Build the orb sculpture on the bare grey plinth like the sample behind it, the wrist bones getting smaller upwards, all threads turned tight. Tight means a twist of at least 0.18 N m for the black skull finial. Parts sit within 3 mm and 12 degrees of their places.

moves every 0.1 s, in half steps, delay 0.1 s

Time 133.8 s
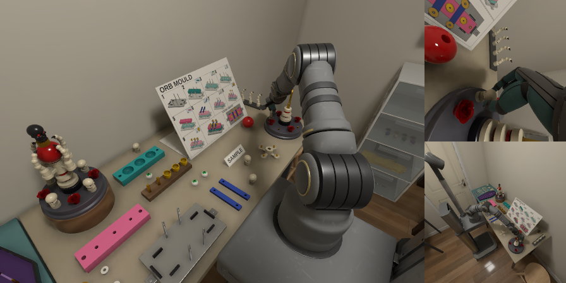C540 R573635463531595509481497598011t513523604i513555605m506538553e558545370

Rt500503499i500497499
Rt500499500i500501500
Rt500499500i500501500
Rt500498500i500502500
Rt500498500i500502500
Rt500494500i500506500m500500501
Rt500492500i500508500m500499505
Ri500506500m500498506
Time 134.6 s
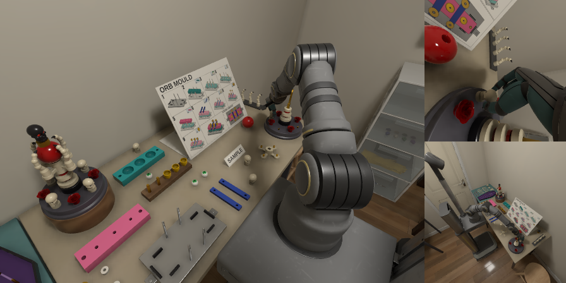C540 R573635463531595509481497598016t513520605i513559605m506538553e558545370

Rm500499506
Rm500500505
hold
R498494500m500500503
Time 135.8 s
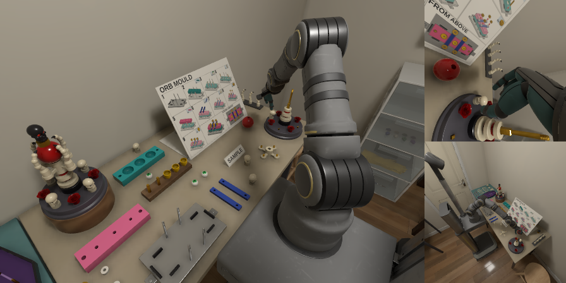C540 R562617453527596509481497598025t513513605i513565605m506536563e553529358

R372410390494502515500
R364420393494500515500
R355432401495500517500
R348444406495500519500
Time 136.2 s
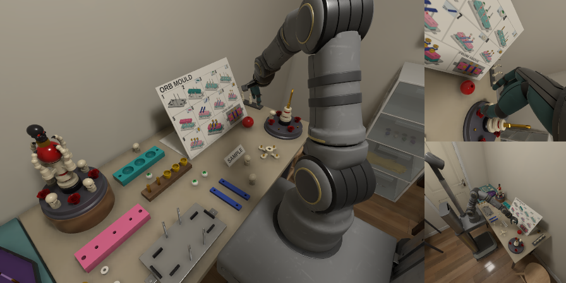C540 R543602436520598507482497598025t513513605i513565605m506536563e547517340

R339456413493502521500
R334468418493502521500
R331480425493500521500
R328490431493500523500
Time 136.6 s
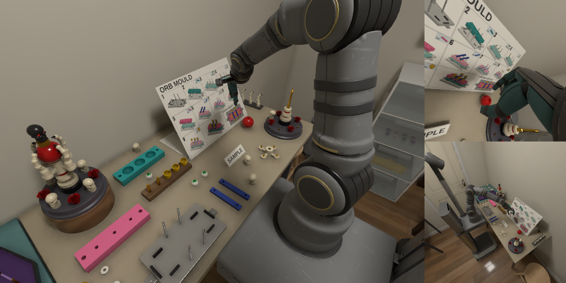C540 R518595421510599504483498598025t513513605i513565605m506536563e546513329

R324496436493500523500
R325498438493500523500
R323500438495500523500
R323504440495500523500
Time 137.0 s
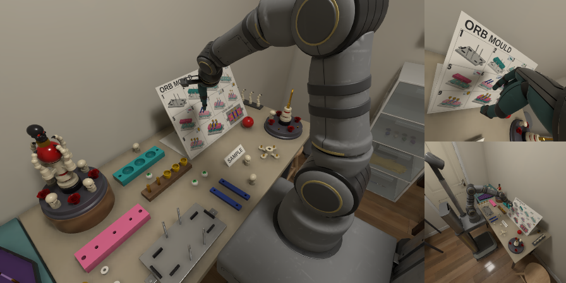C540 R491593411498600501483499599025t513513605i513565605m506536563e541514328

R322514446496502525500
R323530456496502525500
R330554475496502525500e408558534
R341580494495500523500e401576543
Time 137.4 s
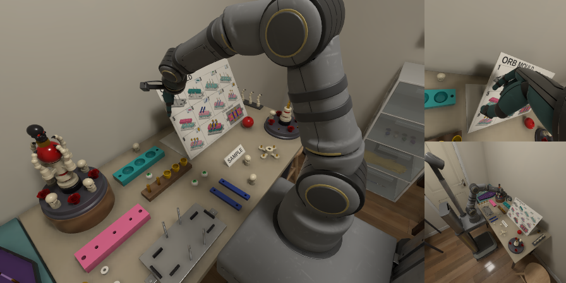C540 R462595402486599499484499599025t513513605i513565605m506536563e530518329

R361608519495500521500
R383628540497500519500
R411636556498500514500
R435632563498500512500
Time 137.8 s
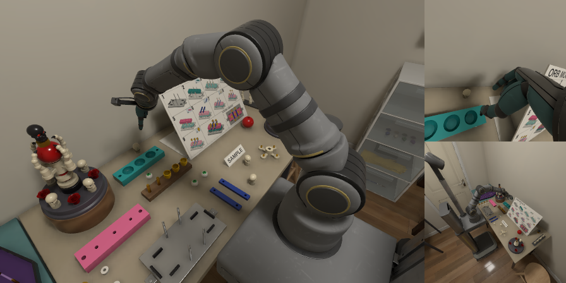C540 R439609402475597496485500599025t513513605i513565605m506536563e514531337

R458610557
R475584546
R488550530501500504500
hold
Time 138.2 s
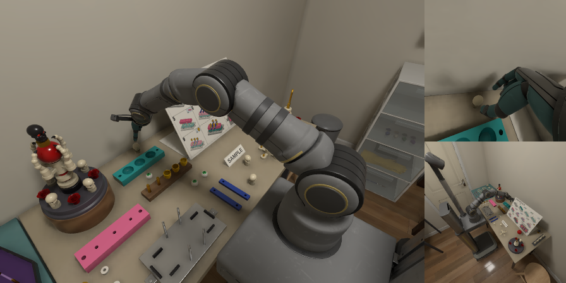C540 R429628411470595495485501599025t513513605i513565605m506536563e506548345

hold
hold
hold
hold
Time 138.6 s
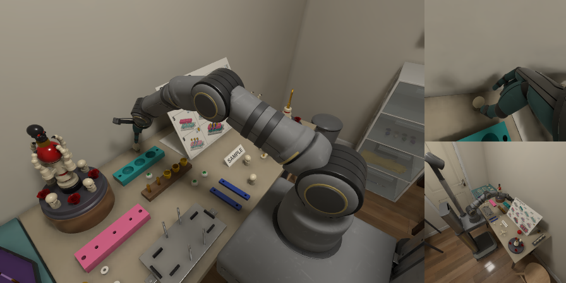C540 R429631413469595495485500599025t513513605i513565605m506536563e505552346

hold
hold
R502498502
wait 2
R494512501t500499500i500501500
R486526498
R482544499
R482552499
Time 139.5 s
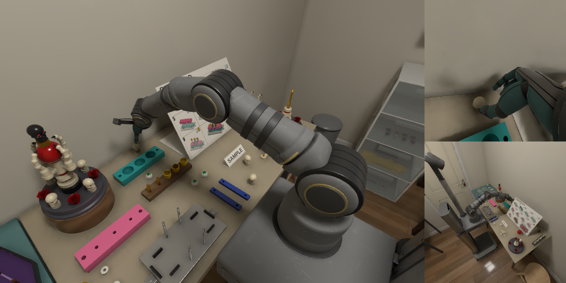C540 R428632413469595495485500599026t513512605i513566605m506536563e504553346

R490552500
R494544499
R498530500
R500514500
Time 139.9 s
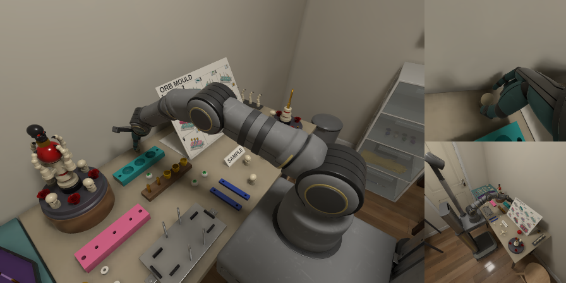C540 R426640412469595495485500599026t513512605i513566605m506536563e502560347

hold
hold
hold
Rt500503500i500497500
Rt500509500i500492500
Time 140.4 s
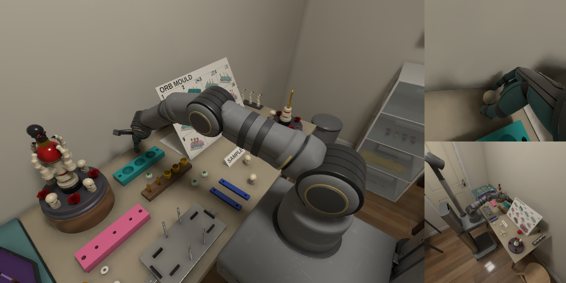C540 R425642412469595495485500599026t513512605i513566605m506536563e502562347

Rt500512500i500488500
Rt500512500i500489500
Rt500503499i500497499
Rt501506498i501494498m500500498
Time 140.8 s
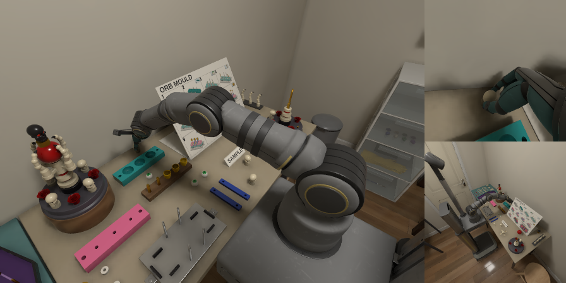C540 R425642412469595495485500599012t513522605i513557606m506536563e502562347

Rt501510497i502489497m500500497
Rt501511497
R500496500t500511497i501488497m500500497
R504476497t501512497m500500497
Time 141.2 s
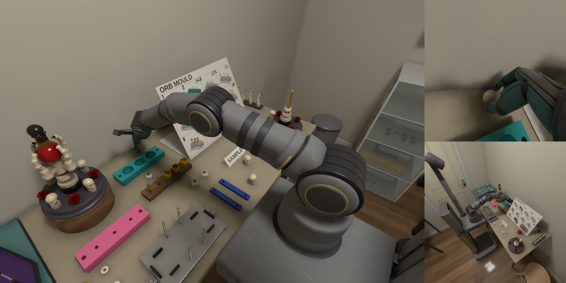C540 R426642412469595495485500599011t513522604i514556605m506536560e502562347

R508454489
R528434461500502500500m500500497
R554424433500504500500
R584414412500508500500
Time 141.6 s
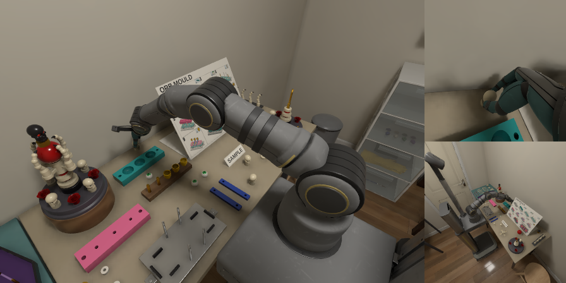C540 R427635410469595495485500599011t513522604i513556605m506536556e502556345

R607406409500512500500t500511497m500500498
R624398424500516500500
R635394447498518498500
R641392482498522498500m500501498
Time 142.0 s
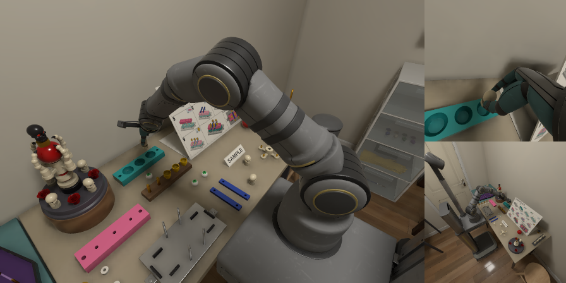C540 R443621396468595498491499600011t513522604i513556605m506536554e508534330

R640394515498522498500
R632398553498522498500
R618404585500518498500
R599416606500514498500
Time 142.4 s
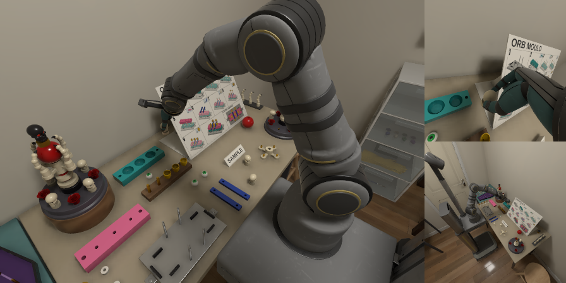C540 R464604399469595501503500600011t513523604i513556605m506537553e524519323

R578428611500512500500
R553446597
R536462575
R519478546500502500500
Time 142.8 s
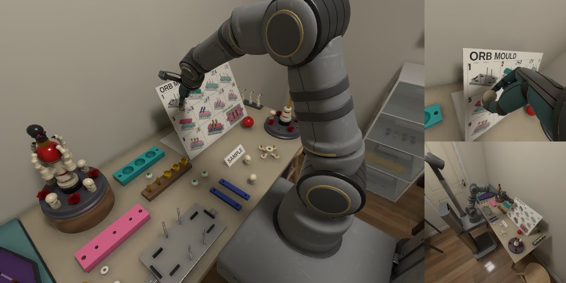C540 R476593415469595503509500600011t513523604i513556605m506537553e532517329

hold
hold
hold
R500500502
hold
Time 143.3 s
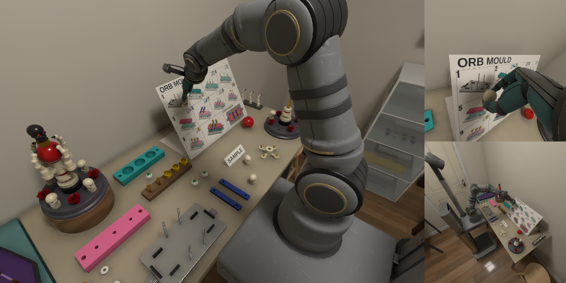C540 R478591419469595503509500600011t513523604i513556605m506537553e533517331

hold
hold
R500502502
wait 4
B498496500
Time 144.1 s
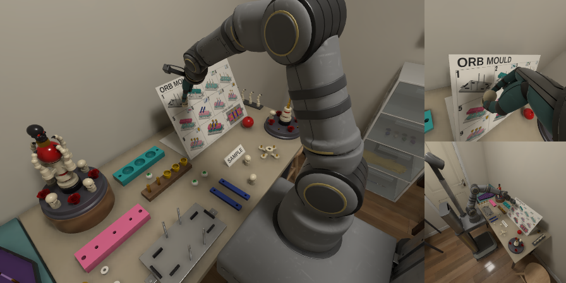C540 R478592419469595503509500600011t513523604i513556605m506537553e533517332

B495490500
B490481500
B486474500
B482466499
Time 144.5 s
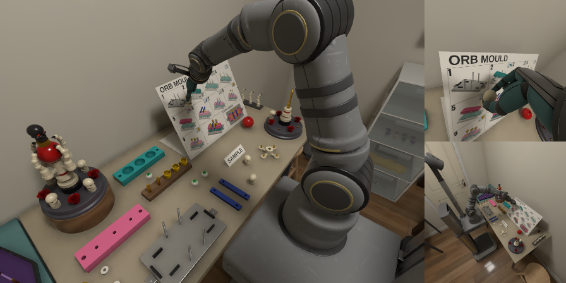C540 R482592421469595503509500600011t513523604i513556605m506537553e536517333

B479460499
B475453499
B472448500
B470443500
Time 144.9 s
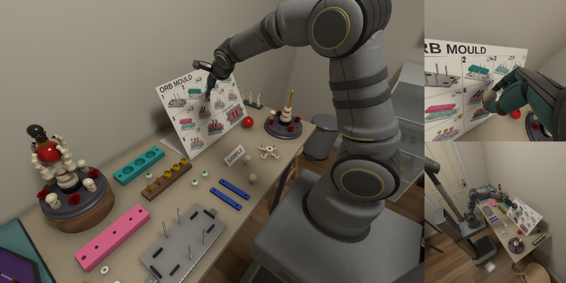C540 R501592429469595503509500600011t513523604i513556605m506537553e553517340

B468439499
B467436499
B465434499
B465434499
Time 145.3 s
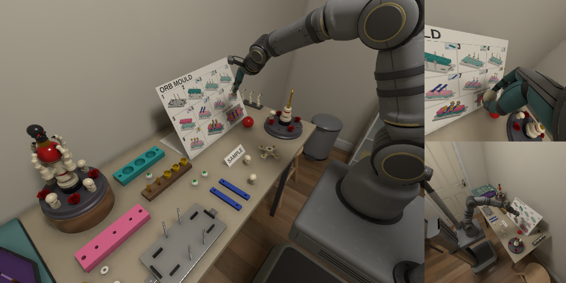C540 R527592439469595503510500600011t513523604i513556605m506537553e579517350

B465433499
B465434499
B466436500
B467439500
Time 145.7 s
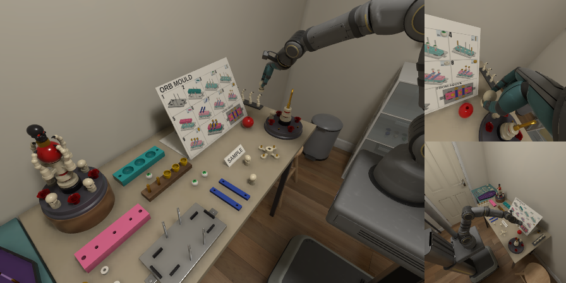C540 R556592451469595503510500600011t513523604i513556605m506537553e607517362

B470442499
B472446499
Rt499511497i502488496 B475452499
B478458500
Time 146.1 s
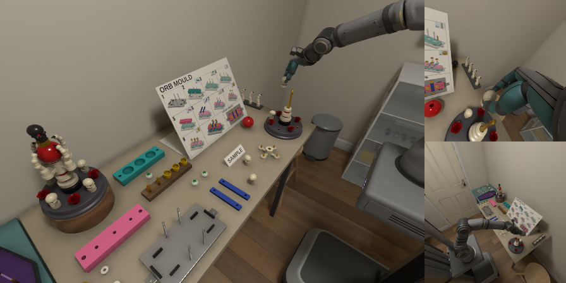C540 R581592461469595503510500600011t513523604i513556605m506537553e632517372

B481465500
B485472500
B489479499
B493487500
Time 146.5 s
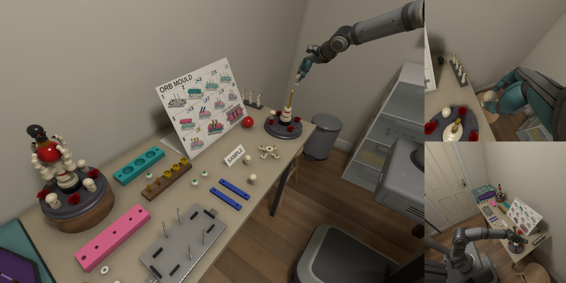C540 R595592466469595503510500599012t512522604i513555605m506537553e648517378

hold
hold
hold
hold
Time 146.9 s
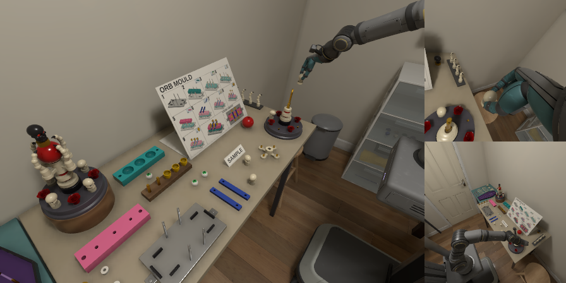C540 R597592467469595503510500599012t512522604i513555605m506537553e652517379

hold
R500518502
R498538502
R498570502t502512497
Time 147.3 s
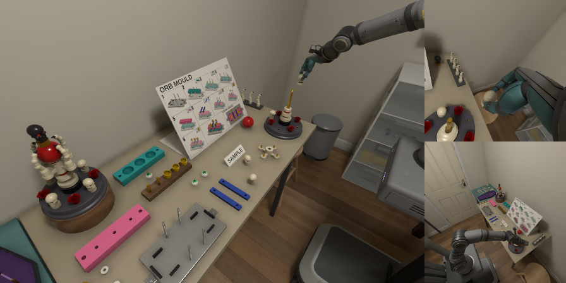C540 R597593467469595503510500599012t512522604i513555605m506537553e651517379

R496594503
R496618503
R496632503
R498630502
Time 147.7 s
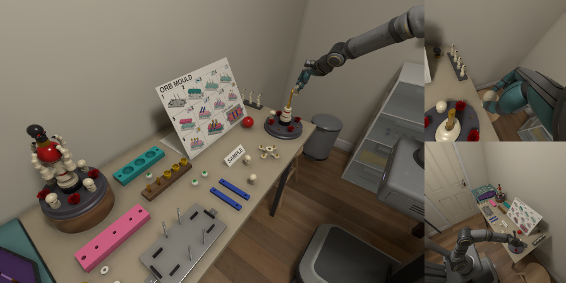C540 R596607468469595503510500600012t513522604i513555605m506537553e646521382

R498616500
R498590500500498500500
R498566502
R498538502
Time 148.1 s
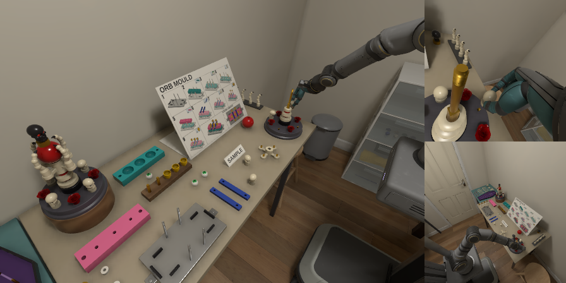C540 R596625468469595503510500600012t513522604i513555605m506537553e636529386

R500520502
hold
hold
hold
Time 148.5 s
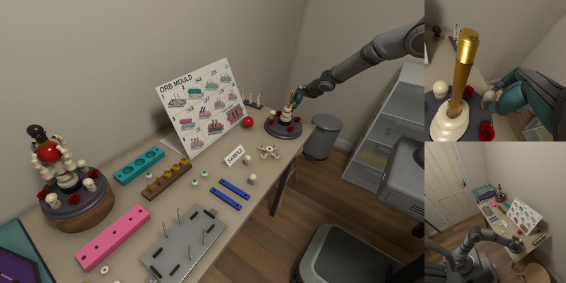C540 R596629468469595503509500600012t513522604i513555605m506537553e633532387

hold
R500504498500496500500
R497510494498494500500
R499518494
R499522496
R500524500500498500500
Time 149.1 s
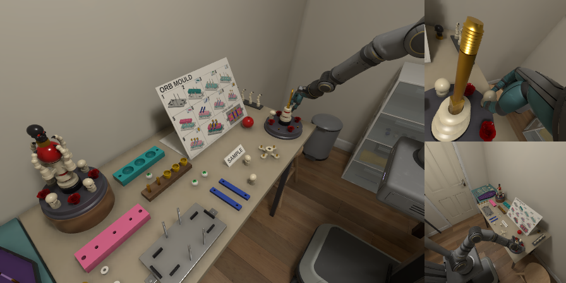C540 R596630467469595501507501600012t513522604i513555605m506537553e634533388

R500524502
R500516502
hold
hold
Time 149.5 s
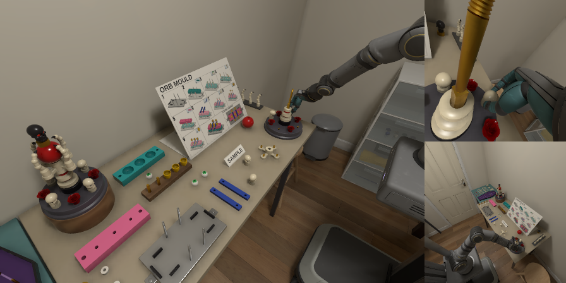C540 R596634467469595501506501600012t513522604i513555605m506537553e632535389

hold
Rt500509498i501492498
R500500500t500503499i500497499
Rt500499500i500501500
Rt500499500i500501500
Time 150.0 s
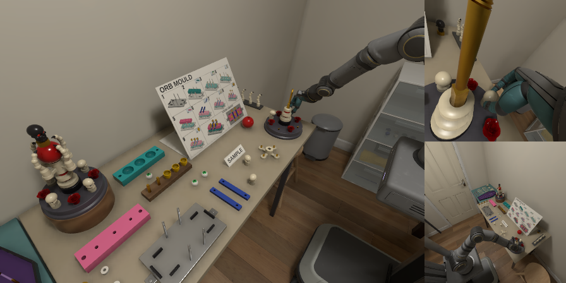C540 R596634467469595501506501600013t513521604i513556605m506537553e632535389

Rt500498500i500502500
Rt500498500i500502500
Rt500494500i500506500m500500502
Rt500494500i500507500m500499505
hold
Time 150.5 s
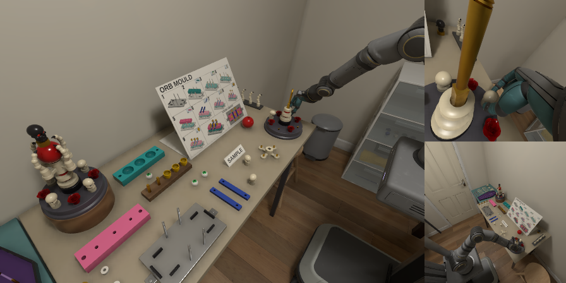C540 R596634467469595501506501600017t512518604i513559605m506537553e632535389

Rt500497500m500500505
Ri500502500m500500505
hold
R502496500m499500503
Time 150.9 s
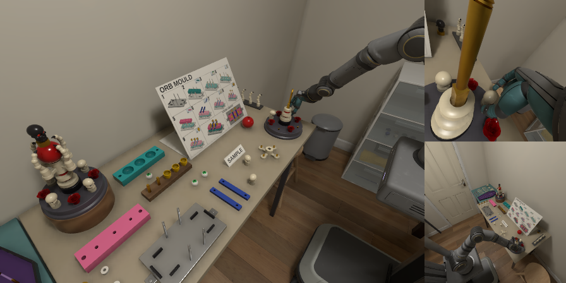C540 R596634467469595501506501600025t512514604i513565605m506537559e632535389

R502476500
R507450495500498500500
R528422473500494498500
R552406443499488496500
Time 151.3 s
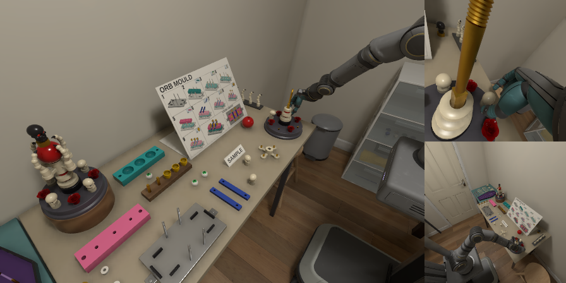C540 R596632467469595501506501600025t512513604i513566605m505537562e633533388

R558404402501480492500
R547412369500472490500
R512430342500464486500
R480450329500460484500e573450396
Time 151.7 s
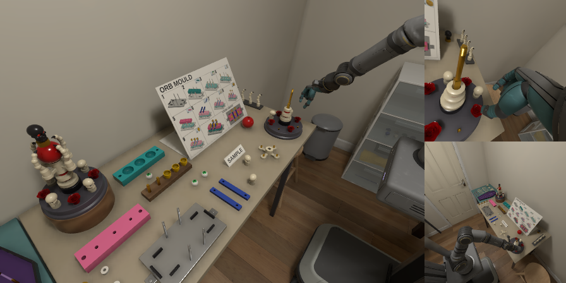C540 R603617455472596500497500600025t512513604i513566605m505537562e645520377

R447472326500456484500
R423488330502456484500
R408498334504456483500
R398504340506458485500
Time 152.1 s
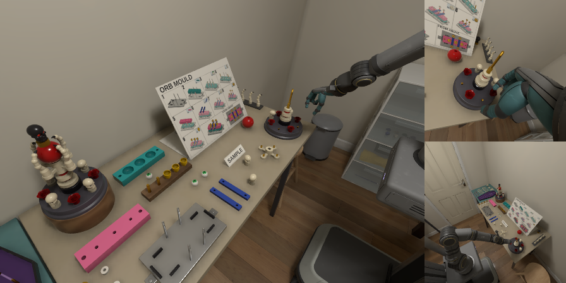C540 R598611429480598495475500597025t512513604i513566605m505537562e654513362

R389512345506458485500
R382520352506460487500
R374532362506462487500
R367544373506464489500
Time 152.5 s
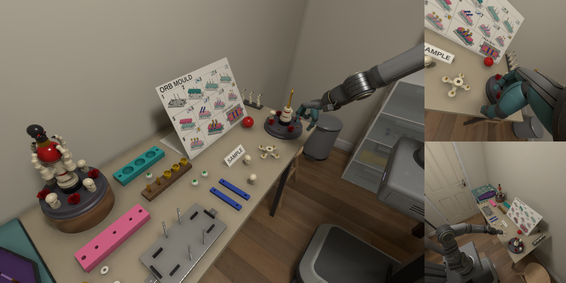C540 R582612404490599495454500589025t512513604i513566605m505537562e651514354

R361556384507466491500
R359564396505470491500
R361568412503474493500
R372566429503478495500
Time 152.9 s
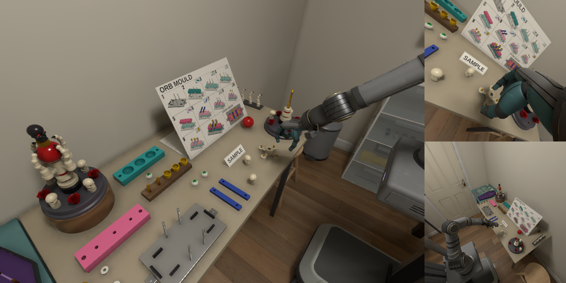C540 R561620385497600498438500579025t512513604i513566605m505537562e637523347

R397556447502484498500
R424542465502488500500
R455526481
R477512493
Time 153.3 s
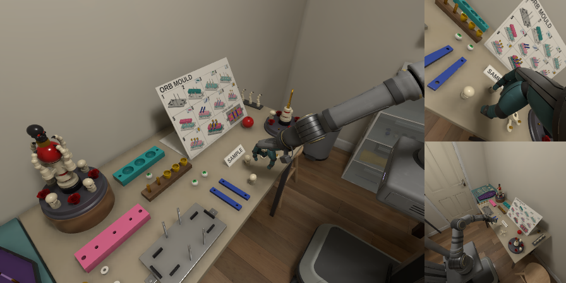C540 R543629374500600500431500572025t512513604i513566605m505537562e625535345

hold
hold
hold
hold
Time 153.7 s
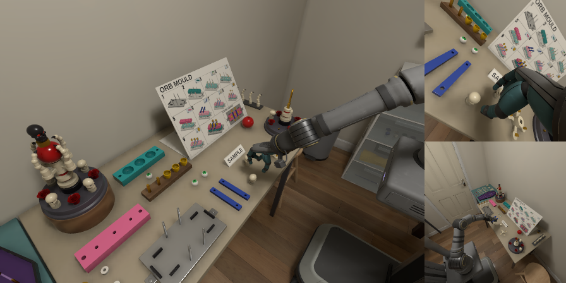C540 R540631373500600500430500571025t512513604i513566605m505537562e623537345

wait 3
R500498502
hold
hold
R495510497500498500500t500499500i500501500
R490524489
R486542488
R488552488500498500500
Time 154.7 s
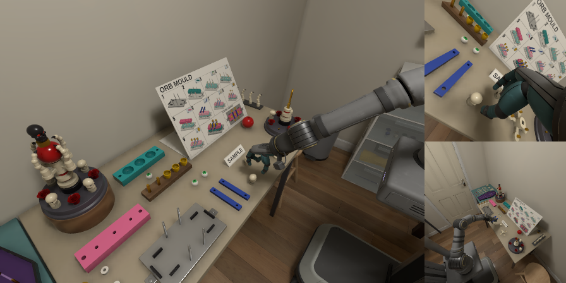C540 R539633372500600500429500571026t512513604i513566605m505537562e622538345

R493552493
R498544498
R498528500
hold
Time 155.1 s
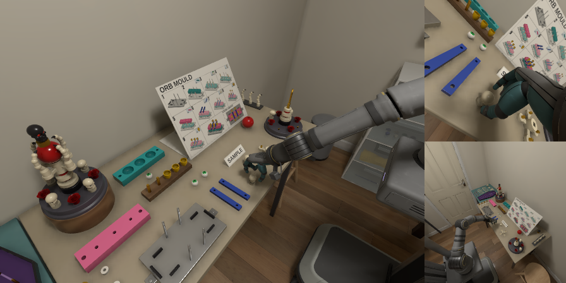C540 R537640371500600500429500570027t512512604i513566605m505537562e619544343

R500506502
hold
hold
hold
Rt500506500i500495500
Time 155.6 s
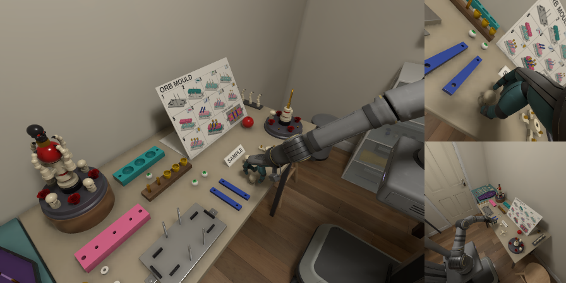C540 R537642371500600500429500570027t512512604i513566605m505537562e618546343

Rt500511500i500489500
Rt500512500i500488500
Rt500508500
Rt501503499i501497499
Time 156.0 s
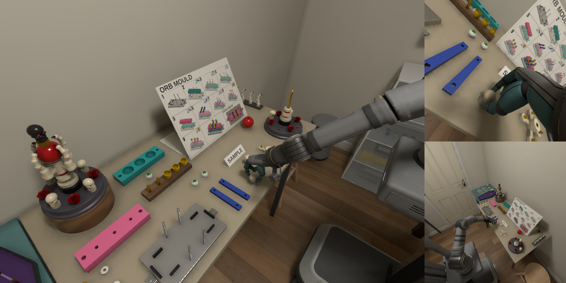C540 R537642371500600500429500570012t512522604i513557605m505537562e618546343

Rt501507498i501493498m500500498
Rt501511497i501490497m501500497
hold
R502486500i501490497m500500497
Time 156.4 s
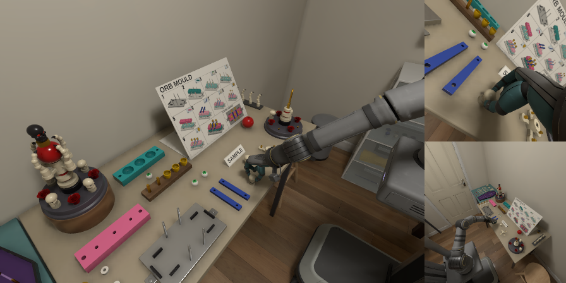C540 R537642371500600500429500570009t513524604i513555605m505537560e618546343

R504466499t501510497m500500497
R518438497500508500500
R542412496500520498500m500500497
R569398491500538498500
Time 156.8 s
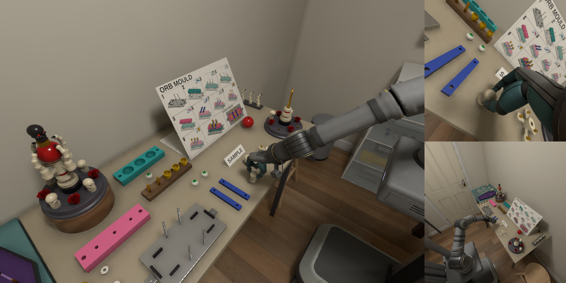C540 R539636371500600500430500571009t513524604i513555604m505537557e620543343

R595396487500554500500
R609410485500568500500m500500498e577430474
R613428485500574500500
R611450487500578498500
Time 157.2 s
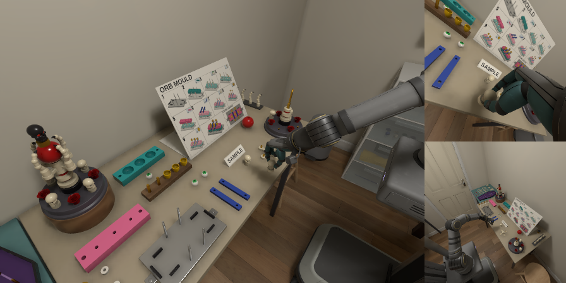C540 R552621369499600500452500588009t513524604i513555604m505537554e630531339

R607468488500578498500
R603482486500580498500m500501499
R601492486502580498500
R603500486502580498500
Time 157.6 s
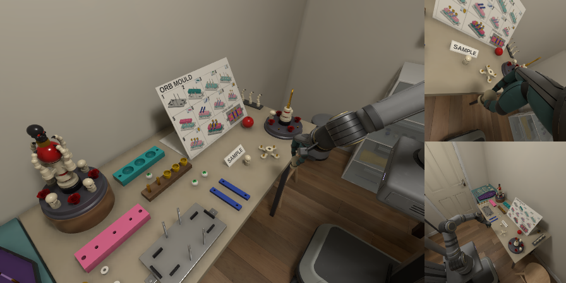C540 R569616366499600500492500600009t513524604i513555604m505537553e638525337

R607506488502578498500
R613514487500576498500
R615522486500574498500
R607526486500564498500
